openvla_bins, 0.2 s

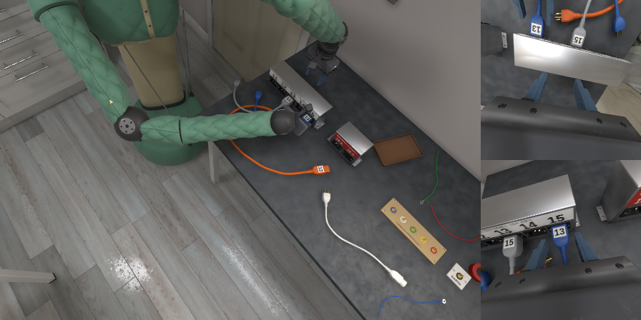R 251 -160 1166, 53 -15 83, 63 73 -27, 52. L 285 -320 1118, -6 40 91, -63 -73 28, 51. Base. Camera 1053, 6 -40 -91

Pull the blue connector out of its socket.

136 125 139 128 128 128 121 128 128 128 128 128 128 119 128 128 128
